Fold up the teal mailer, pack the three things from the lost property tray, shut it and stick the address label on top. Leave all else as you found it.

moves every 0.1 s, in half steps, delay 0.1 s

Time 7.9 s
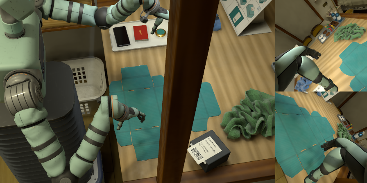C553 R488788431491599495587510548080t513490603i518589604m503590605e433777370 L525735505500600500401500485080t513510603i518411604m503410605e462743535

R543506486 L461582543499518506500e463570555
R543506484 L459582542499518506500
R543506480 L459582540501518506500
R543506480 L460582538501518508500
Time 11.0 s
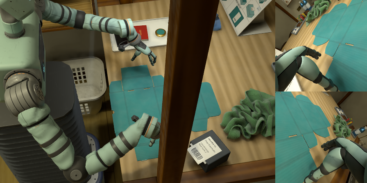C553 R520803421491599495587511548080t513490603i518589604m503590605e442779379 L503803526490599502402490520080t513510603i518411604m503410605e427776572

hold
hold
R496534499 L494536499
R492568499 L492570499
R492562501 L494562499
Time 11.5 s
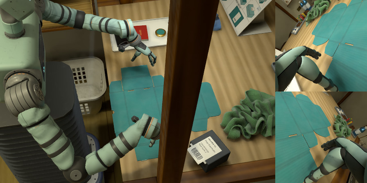C553 R520806420491599495587511548080t513490603i518589604m503590605e441780380 L503806526490599502402490520080t513510603i518411604m503410605e426777572

R494538499 L496538499
R496516499 L496516499
R498502502
hold
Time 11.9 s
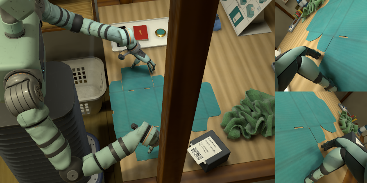C553 R519816420491599495587511548080t513490603i518589604m503590605e437783381 L502816526490599502403490520080t513510603i518411604m503410605e423780570

R498496500500502500500
R498496500
hold
hold
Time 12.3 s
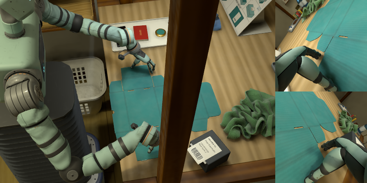C553 R519816420491599495587511547080t513490603i518589604m503590605e437783381 L502816526490599502402490520080t513510603i518411604m503410605e423780570

R498498500 L498500502
R496500499
R490502500 L490500498
R482500501 L482500499
R472500508 L472500508
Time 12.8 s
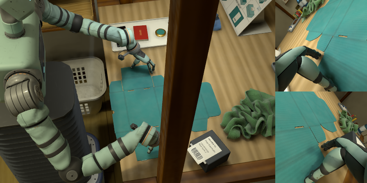C553 R517817420491599495587511547080t513490603i518589604m503590605e435784381 L501816526490599502402490520080t513510603i518411604m503410605e421781571

R467502517 L465502519
R464502523 L464502523
R464502523 L464502523
R464502523 L466500525
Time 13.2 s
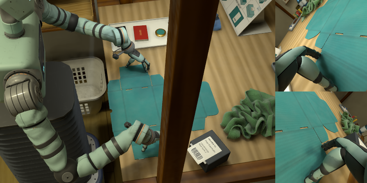C553 R512817423491600495588510547080t513490603i518590604m503591605e432785381 L495817529490600502402490520080t513510603i518411604m504409605e416781574

R464500525 L466498525
R466500525m501498501 L466500523m500502501
R468500523500498502500 L468500521m500503501
R478502513m501498501 L480500513m500503501
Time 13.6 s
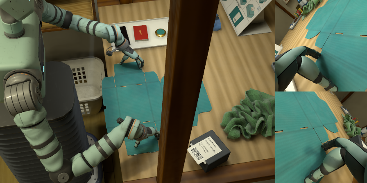C553 R504817429492600495588510547080t513490603i517590604m503591605e426788381 L487817535491600502402491520080t513510603i518411604m504409605e407780580

Ri501499500 L491500505
Rm501497501
hold
Rm501496501 Lm500503501
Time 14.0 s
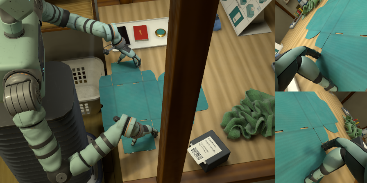C553 R502817430492600495587509548080t513490603i518589604m503591605e426788381 L485817536491600502402491520080t513510603i518411604m504409605e406780580

Ri500499501m501496500 Lm499504501
R498496502t500502501i500493502m501497500 L502496502t500498501i500502501m500502501
R493468509500494500500t500508501i500486501m500499500 L514478504494496501500t500496501i500505501m500501500
R487440516500486498500t500512501i500485501 L527462506488492500500t500495501
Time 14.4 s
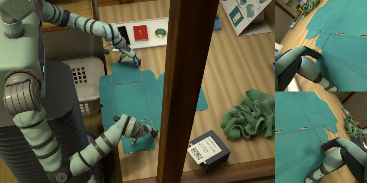C553 R502817430491600495587510548080t513490604i518586605m504589605e426788382 L486816536490600501402490519080t513510604i518412605m503411606e406780581

R474448526499476496500t500512501i500489500 L535466507482490497500t500495501i500505501
R460472534499468496500i500496500 L539480510477488494500i500505500
R456486536501466494500t500506499i500496500 L537490510475486494500t500497500
R454492537503466494500t500503498 L537494510475486494500t500497500i500503500
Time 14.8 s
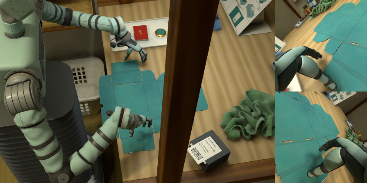C553 R496808436496600493576507564064t513504606i518573606m503590605e428786379 L494811538493599485401495512077t513505605i518419606m504410605e409779581

R454494537501466494500t500498499i500499500m500499500e486506502 L537496510475486494500i500504500
R456496538501466494500t500508500i500491499m500492500 L535498509475484494500i500504500
R455496540501464494500t500502500i500499500m500498500 L537498510475484494500t500499499
R454498537501466492500t500504500m500494500 L537500508475486494500t500497500i500504500
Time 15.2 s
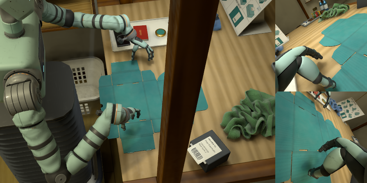C553 R486807445503600494558503582056t513507605i518567605m503586605e425787379 L503811539499594466400500502072t513501605i518424606m504410605e411780579

R454500535501466492500m500491500 L535500507475486494500t500496500i500504500
R454500535501466494500m500488500 L535498509475486494500t500496500i500504500
R454498537501466494500m500488500 L535500507475486494500t500497500i500504500
R456500538503466494500t501514498i500491499m500498500e497506510 L535502507477484494500t500497500i500504500
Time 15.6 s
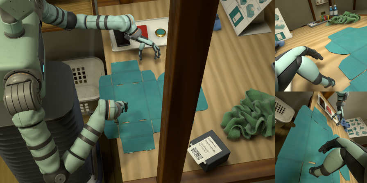C553 R476808453510599496535500594051t513509605i518569605m503576605e423787379 L512811540507585448400503491065t513497605i518428606m504410605e413781576

R456502536503464494500t500499500i500501500m500499500e496508512 L535502507476484496500t500496500i500504500
R454502535501466494500i500502500m500497500 L536500505475486494500i500504500
R454504537501466494500m500496500 L538500506475486494500t500497500i500505500
R456510536501466494500t500497500 L536502505477484494500t500497500i500505500
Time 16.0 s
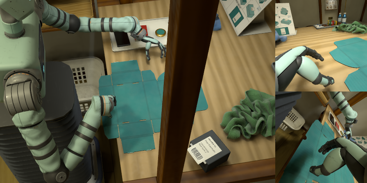C553 R467808462516599500509498600047t513511605i518569605m503572605e422789381 L520811541516573434402503480059t513494605i518433606m504410605e417782572

R463528529501472494500t500499500 L538504504475484494500t500497500i500505500
R470544522501478496500 L540504502475486494500t500497500i500506500
R482540511500488498500 L542504500477486494500t500497500i500506500
R493526503e481506507 L545508495476486496500t500497500i500506500
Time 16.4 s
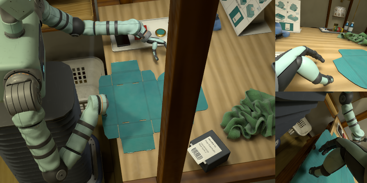C553 R460816468519598504489498599048t513509605i518570605m503570605e421790383 L530812542526559423405502469053t513491605i517439606m504410605e422782566

R498520500e483506505 L550516479482488497500t500497500i500506500
R498518500 L552524467490492497500t500497500i500506500
R498514498 L532516475t500497500i500506500
L510504489500498500500t500497500i500506500
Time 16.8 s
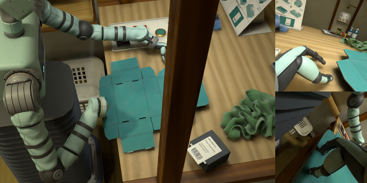C553 R460820468519598504489498599049t512508605i518570605m503570605e417791384 L541816537532548419407499463046t513488605i517446606m504410605e433779557

R498502498500500500500 Lt500497500i500506500
Lt500497500i500507500
Lt500496500i500507500
Lt500496500i500506499
